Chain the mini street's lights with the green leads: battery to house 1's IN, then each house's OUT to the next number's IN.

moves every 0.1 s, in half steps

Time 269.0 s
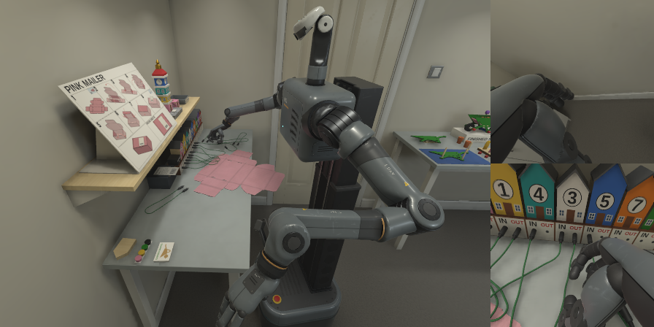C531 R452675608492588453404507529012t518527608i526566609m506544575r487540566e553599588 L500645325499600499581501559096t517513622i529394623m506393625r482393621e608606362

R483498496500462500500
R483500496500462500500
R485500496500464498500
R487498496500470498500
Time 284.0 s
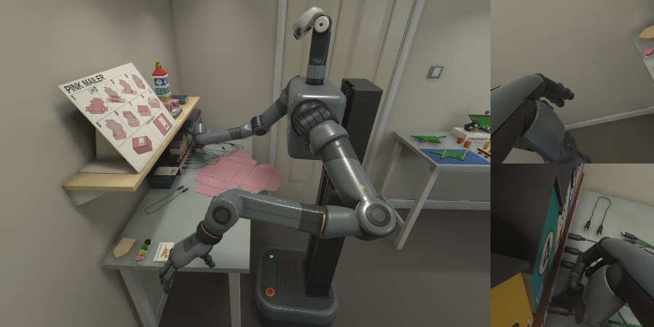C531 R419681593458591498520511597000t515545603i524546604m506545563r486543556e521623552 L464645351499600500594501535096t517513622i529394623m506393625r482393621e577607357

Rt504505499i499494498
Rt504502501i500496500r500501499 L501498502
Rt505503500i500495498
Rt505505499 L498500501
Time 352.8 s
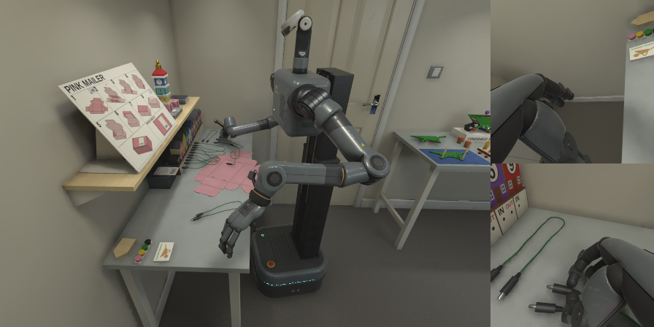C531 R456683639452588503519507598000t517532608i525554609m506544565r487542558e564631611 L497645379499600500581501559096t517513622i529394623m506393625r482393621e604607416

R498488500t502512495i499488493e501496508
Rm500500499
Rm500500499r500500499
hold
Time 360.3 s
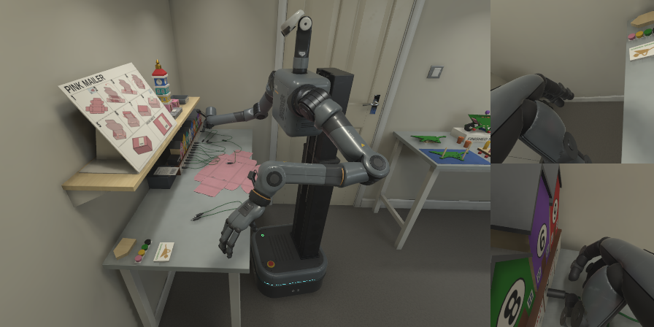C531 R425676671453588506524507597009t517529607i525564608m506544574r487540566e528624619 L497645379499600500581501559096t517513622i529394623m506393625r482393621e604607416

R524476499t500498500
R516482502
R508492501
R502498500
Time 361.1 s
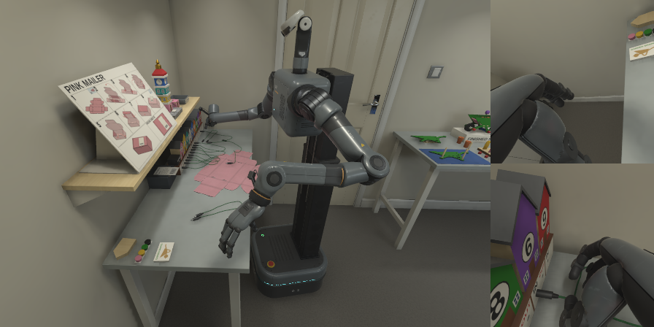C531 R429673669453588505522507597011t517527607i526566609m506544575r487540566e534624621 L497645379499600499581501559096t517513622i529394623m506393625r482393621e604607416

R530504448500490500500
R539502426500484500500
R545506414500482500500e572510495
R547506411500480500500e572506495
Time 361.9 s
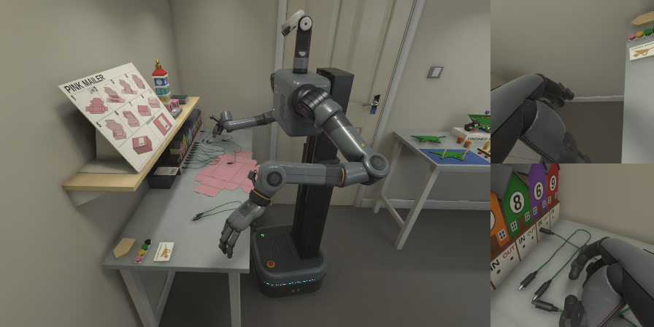C531 R447676636453588494499506600012t517527607i526566609m506544575r487540566e559628617 L497645379499600500581501559096t517513622i529394623m506393625r482393621e604607416

R515520472e519502494
R507518489
R500510498
hold
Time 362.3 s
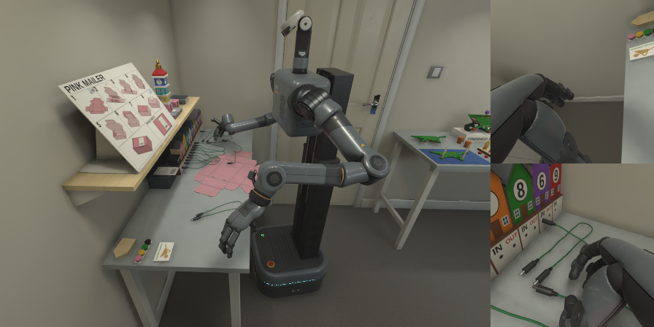C531 R448679634453588493498507600012t517527607i526566609m506544575r487540566e561629616 L497645379499600500581501559096t517513622i529394623m506393625r482393621e604607416

hold
hold
R492504501500496500500
R484512502500492500500
R474522501500490500500
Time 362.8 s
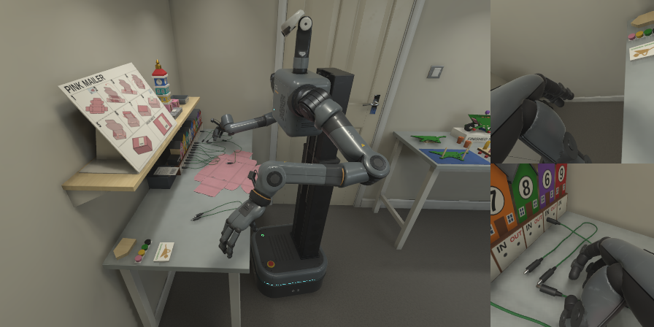C531 R446680634453588491494507600012t517527607i526566609m506544575r487540566e560629617 L497645379499600500581501559096t517513622i529394623m506393625r482393621e604607416

R468528502500488502500
R468530502500488502500
R478528501500490500500
R488524500
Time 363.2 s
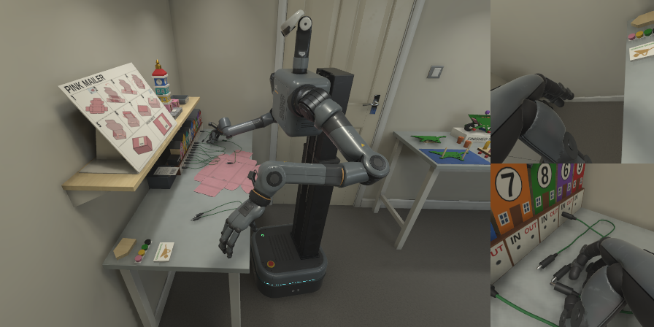C531 R440687634454588488486507599012t517527607i526566609m506544575r487540566e555629617 L497645379499600500581501559096t517513622i529394623m506393625r482393621e604607416

R496520501
R500514500
R502510500
Rt500500501
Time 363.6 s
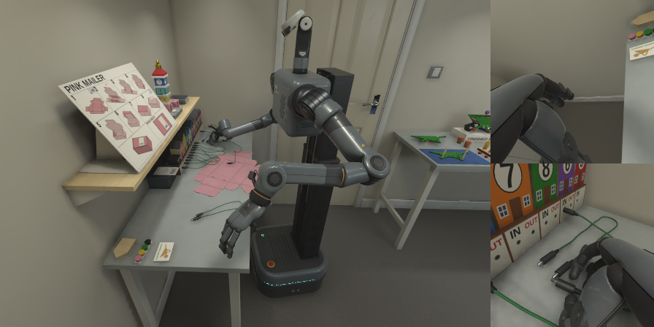C531 R440689634453587487486507599011t518527607i526566609m506544575r487540566e554630616 L497645379499600500581501559096t517513622i529394623m506393625r482393621e604607416

hold
R500506500
hold
Rt499499502
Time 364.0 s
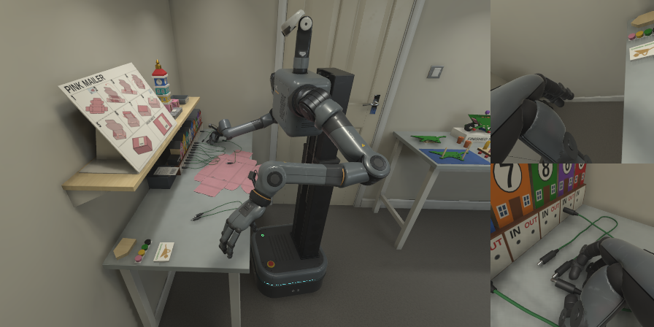C531 R440689634453588487486507599011t518528607i526566609m506544575r487540566e554630616 L497645379499600500581501559096t517513622i529394623m506393625r482393621e604607416

R500504500
R500502500500500500500t499501501i500497500
Rt499504501i499495500
hold
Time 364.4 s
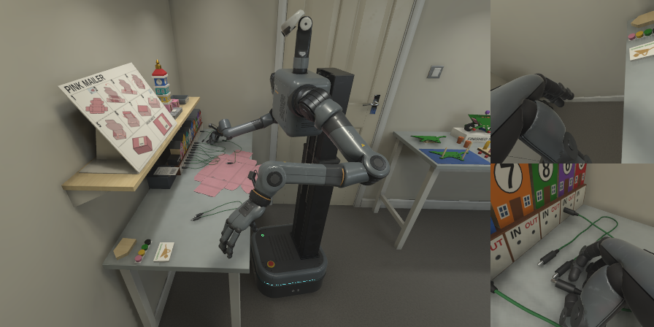C531 R440688634453587487486507599007t518530607i525562609m506544575r487540566e555630616 L497645379499600500581501559096t517513622i529394623m506393625r482393621e604607416

Rt500503500i500495500
Ri500495500
Rt500501500i500495500
Rt499502501i499495500
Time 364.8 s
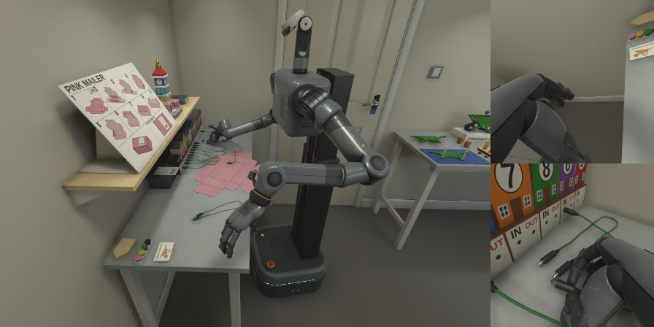C531 R440689634453587487486507599002t518532607i525557609m506544575r487540566e554630616 L497645379499600500581501559096t517513622i529394623m506393625r482393621e604607416

Rt499500500i500498499
Rt500503499i500496497m500500497r500500498
Rt500504498i500495497r500500497
Rt500504499m500500497
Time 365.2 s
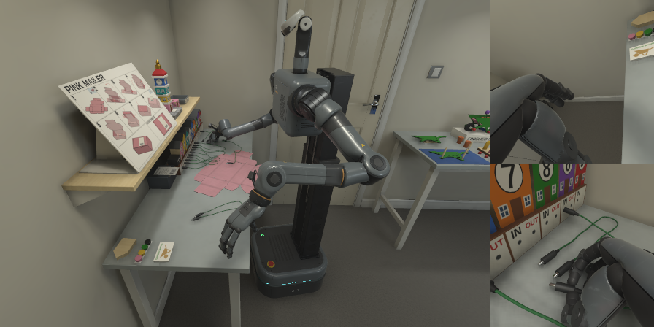C531 R439689634453587487486507599001t517532606i525555608m506544572r487540564e554630616 L497645379499600500581501559096t517513622i529394623m506393625r482393621e604607416

R502500502m500500497r500500497e499494508
R502496502m500500497r500500497e501494508
R500488500i500497499m500500497r500500497
R500482500t501502500i500498499m500500497r500501498
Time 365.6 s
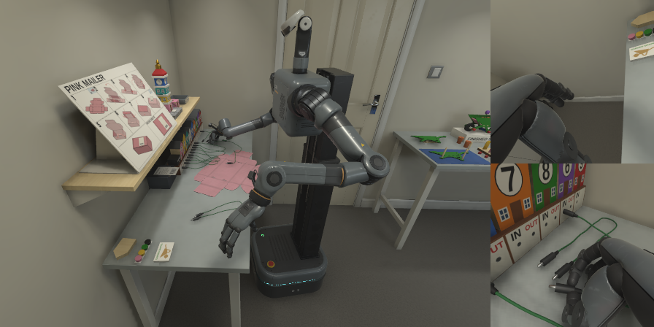C531 R440687634453587487486507599000t517533607i525555609m506544569r487540561e555629617 L497645379499600499581501559096t517513622i529394623m506393625r482393621e604607416

R500480500
R500484500m500500499r500501500
R500490500m500500501
hold
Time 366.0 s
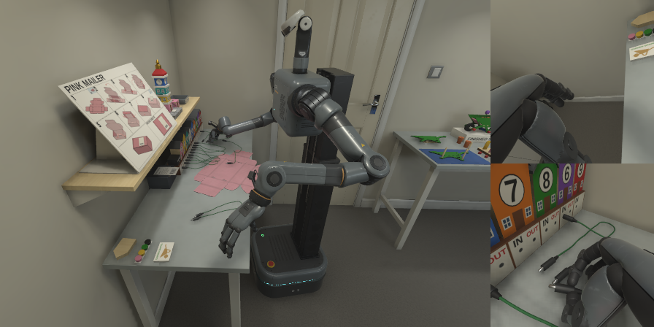C531 R440684634453588487486507599001t517532607i525555609m506544568r487541560e555629617 L497645379499600500581501559096t517513622i529394623m506393625r482393621e604607416

hold
hold
R500492500t501504498i500496498
R498484500t501505498m500500498r500501498
R496476497498506498500t501506498i500495498m500500497
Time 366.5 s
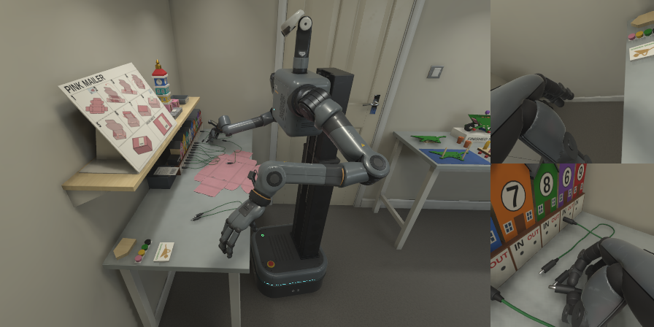C531 R440682634453588487487507599000t517533607i525554609m506544567r487542559e555628618 L497645379499600500581501559096t517513622i529394623m506393625r482393621e604607416

R493474495496514497500r500501497
R489480489493520495500m500500497
R484490484491526493500m500501498e459514481
R484496482489532493500e453516476
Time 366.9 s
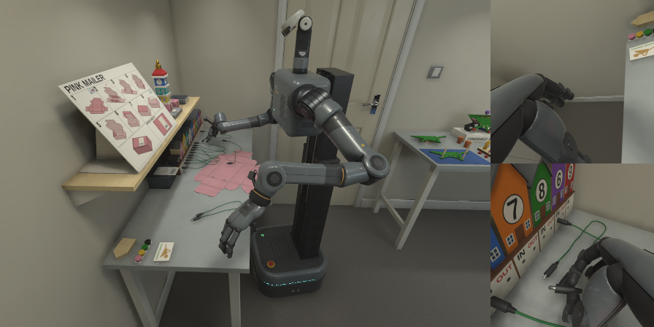C531 R437678631455589490503513599000t516533607i525554609m506545564r486543557e550631615 L497645379499600499581501559096t517513622i529394623m506393625r482393621e604607416

R482498482487532494500e450516472
R480502484489528495500e452512472
R476504487492522497500
R477512493494514497500
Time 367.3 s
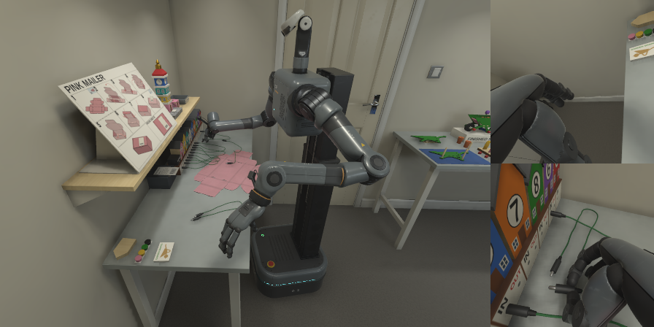C531 R432679628456589491522521595000t516533607i525554609m506545564r486543557e539633609 L497645379499600499581501559096t517513622i529394623m506393625r482393621e604607416

R475516497498508498500
R480514499
R486508500
R494504501
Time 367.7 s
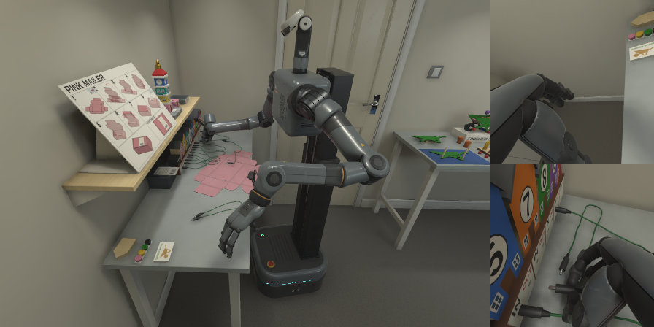C531 R429682628456590492525521595000t516533607i525554609m506545564r486543557e534633607 L497645379499600500581501559096t517513622i529394623m506393625r482393621e604607416

hold
hold
R496500501500502502500
R490502501500504502500
R482504500500506502500
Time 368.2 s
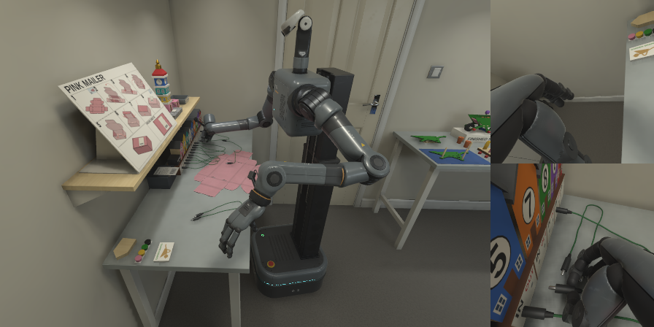C531 R428682628455589492526521594000t516533607i525554609m506545564r486543557e533633607 L497645379499600500581501559096t517513622i529394623m506393625r482393621e604607416

R478504499500506502500
R480502499
R484500502500504500500
R488500502
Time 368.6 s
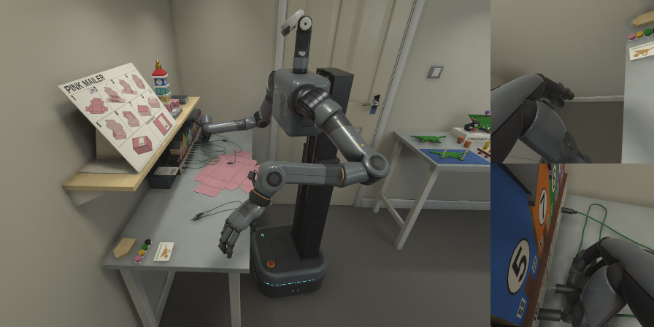C531 R423682629454589494529521593000t516533607i525554609m506545564r486543557e528633605 L497645379499600500581501559096t517513622i529394623m506393625r482393621e604607416

R490500501
R492500499
R494500501
R496500501
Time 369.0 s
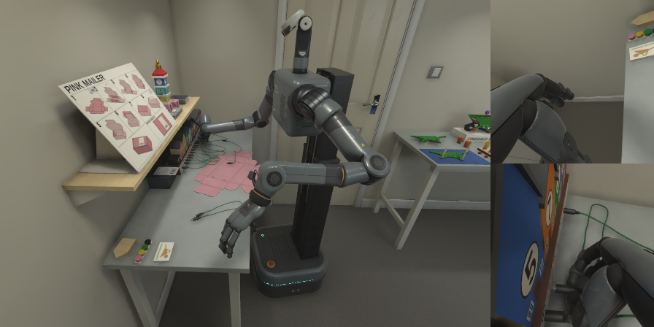C531 R422683629454589494530521593000t516533607i525554609m506545564r486543557e526633605 L497645379499600500581501559096t517513622i529394623m506393625r482393621e604607416

Rt502507498i499493496
Rt502508497i499492495
Rt502509497i499491495
Rt503512495i499489493
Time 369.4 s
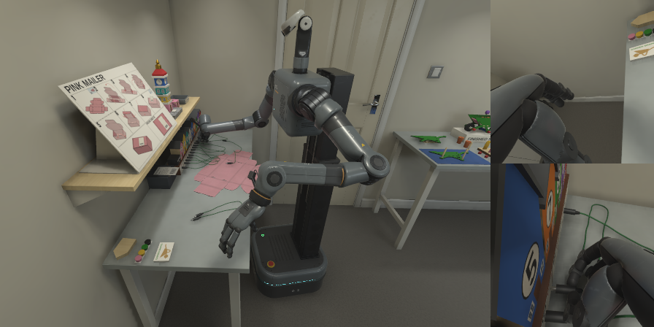C531 R422683629454589494530521593000t515534607i525554609m506545564r486543557e526633605 L497645379499600500581501559096t517513622i529394623m506393625r482393621e604607416

R494498497500500502500t504517492i499484489
R491498493501500504500t505518490i499482487
R489498491501500506500t505518490
R487498492501500506500
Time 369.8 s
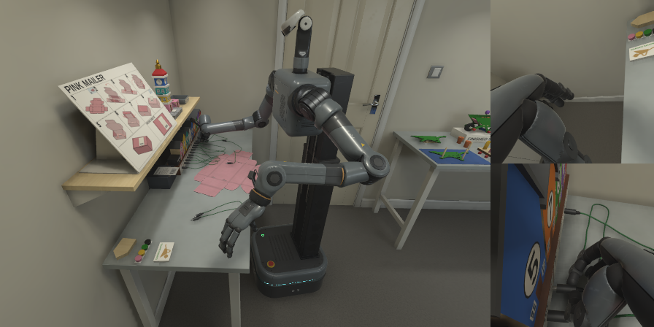C531 R421682629452588495530521593000t514535607i525555610m506545564r486543557e526633604 L497645379499600499581501559096t517513622i529394623m506393625r482393621e604607416

R483496490503500506500
R480496486503500506500 L500502498
R478498487
R478498489501498504500
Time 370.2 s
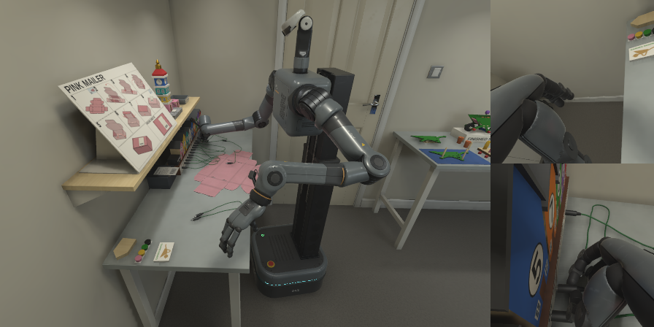C531 R420682629450587497530521593000t513536607i525555610m506545564r486543557e526633604 L497645379499600499581501559096t517513622i529394623m506393625r482393621e604607416

L498502496
hold
R487498490
hold
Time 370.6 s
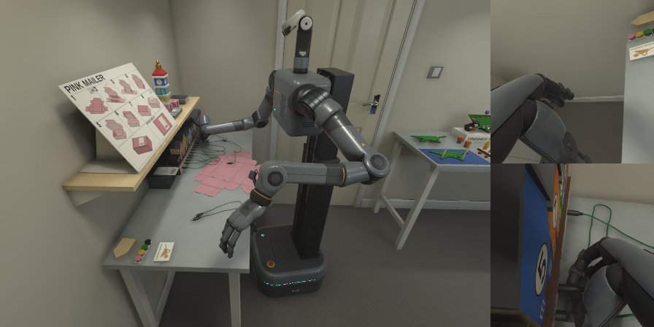C531 R419682628450586496530521593000t513536607i525556610m506545564r486543557e525633604 L498645379499600499581501559096t517513622i529394623m506393625r482393621e604607416

R487498490t507520489i498477483
R491498491t509526483i498472476 L496502499
R495498495t509527482i498471475
R500500498t509527481i498471474
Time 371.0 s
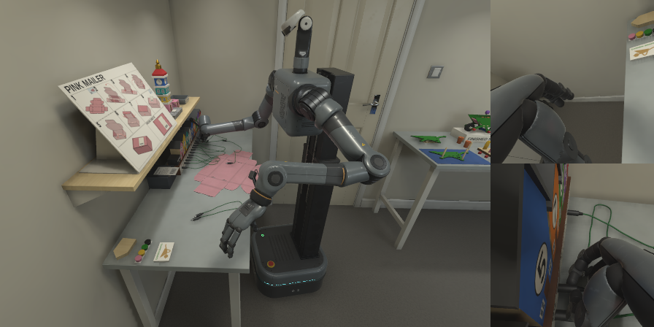C531 R419682628449586496530522593000t513537607i525556611m506545564r486543557e525633604 L497645379499600499581501559096t517513622i529394623m506393625r482393621e605607416

R504500501t509527481 L496502501
Ri498470473
R502500500500500500500i498471475 L498500500
Rt508520487i498477481m500499502r500499502
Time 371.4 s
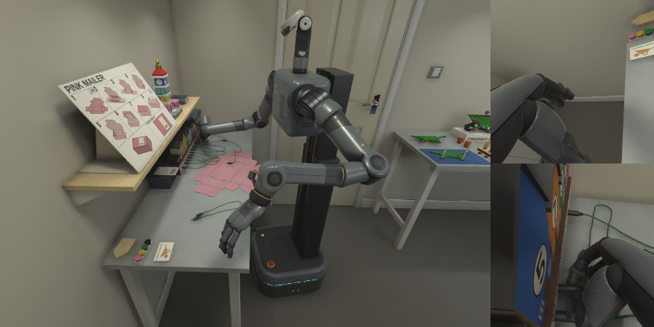C531 R419682629449586496529522593000t513538607i525556611m506545564r486543557e526633604 L497645379499600499581501559096t517513622i529394623m506393625r482393621e605607416

R502500498t506506496i500492493m500500506r500498506 L500500500
Rt504495500i500504497m500498508r500498507
Rt504494500i500506498m500499508r500498507
Rt504494500i501506499r500500505
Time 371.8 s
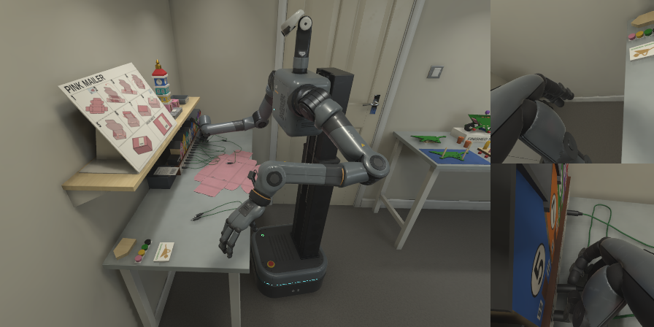C531 R419682628449586496529522593001t516534607i525559608m506543572r487540564e526633604 L497645379499600499581501559096t517513622i529394623m506393625r482393621e604607416

Rt501496500m500501503
Rt500499500i500501500
Rm500500501
R500496498 L502500498
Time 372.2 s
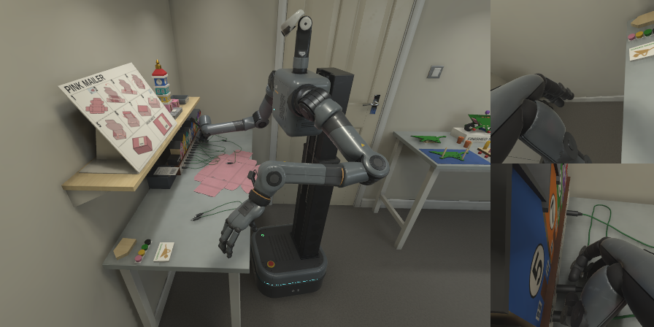C531 R419682629449586496529522593006t518530607i525562608m506544575r487541567e526633604 L497645379499600499581501559096t517513622i529394623m506393625r482393621e604607416

R502490498t500500501i500501501e503498510
R510480499
R518474502t500497500i500503500
R524468501
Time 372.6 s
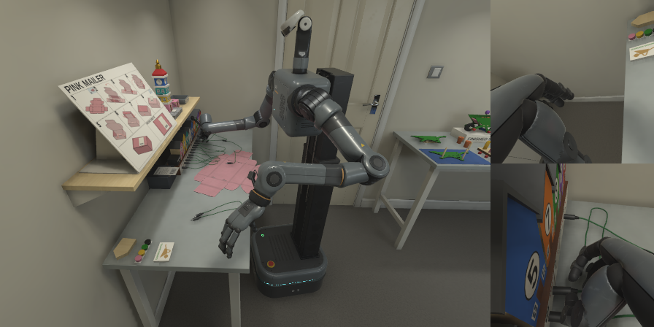C531 R421678628449586496529522593007t517530608i525563609m506544575r487541567e529633606 L497645379499600500581501559096t517513622i529394623m506393625r482393621e604607416

R528468500
R524474499t500498500i500501500
R516484500
R508492499
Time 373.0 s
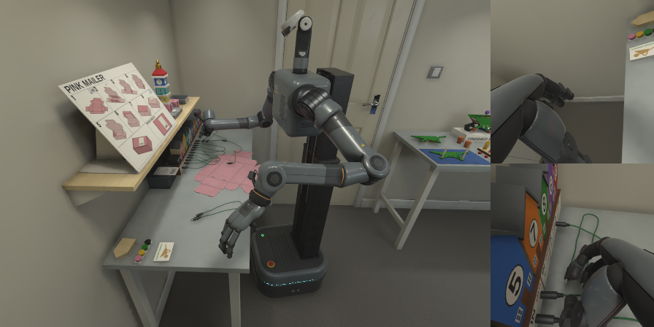C531 R426673628449586496529522593011t517527607i526565609m506544575r487541567e533634607 L497645379499600500581501559096t517513622i529394623m506393625r482393621e604607416

hold
hold
hold
R500500502500494500500
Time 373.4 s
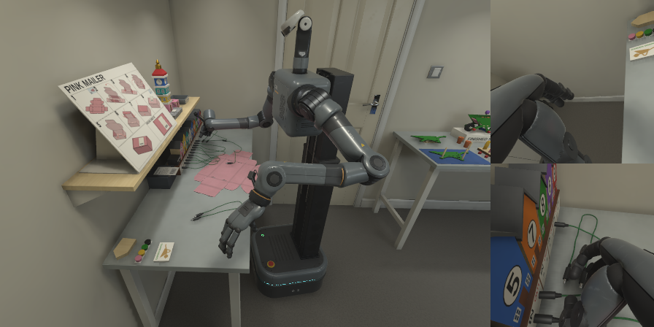C531 R427673628449586496529522593011t517527607i526565609m506544575r487541567e534634607 L497645379499600500581501559096t517513622i529394623m506393625r482393621e604607416

R503500506502488500500
R506500513502478500500
R506502517502470500500
R506502519502466500500
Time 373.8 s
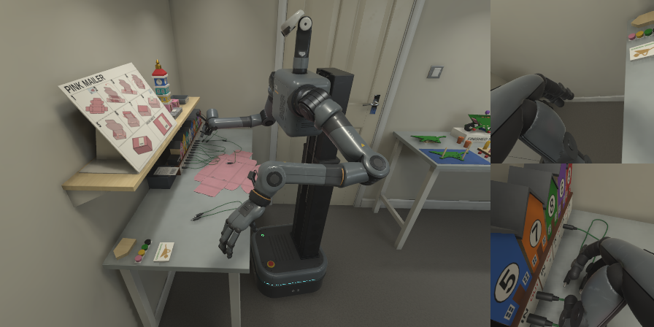C531 R428673631451586489512520597011t517527607i526565609m506544575r487541567e538632611 L497645379499600500581501559096t517513622i529394623m506393625r482393621e604607416

R506502519502462500500e533480540
R506502519502462500500e534476542
R506502519504462499500
R506500519504462501500
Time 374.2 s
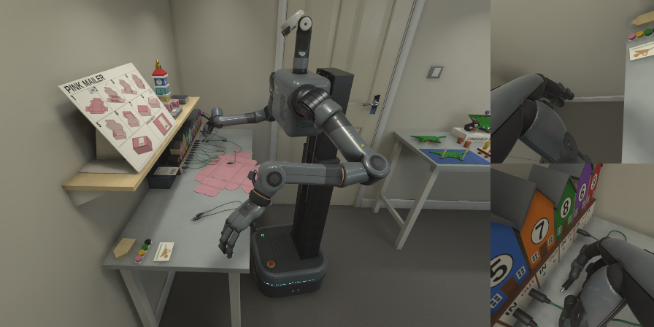C531 R429673634456587478484517597011t517527607i526565609m506544575r487541567e545628619 L497645379499600500581501559096t517513622i529394623m506393625r482393621e604607416

R506500519502462502500
R507502521502462502500
R507502521502462502500
R507500521502462502500
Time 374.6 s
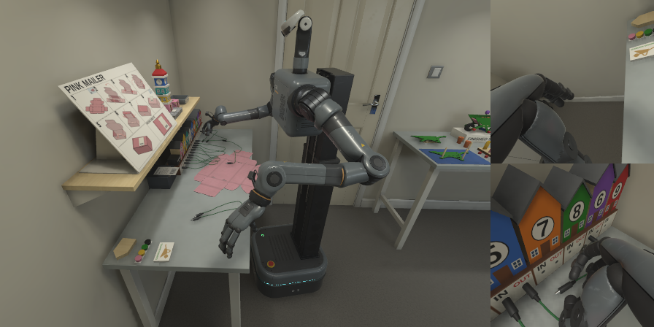C531 R431674637462587469460515591011t517527607i526565609m506544575r487541567e550622626 L497645379499600500581501559096t517513622i529394623m506393625r482393621e604607416

R505500520502462502500e511458539
R504502518502462502500
R506502519502462502500
R506500519502464502500
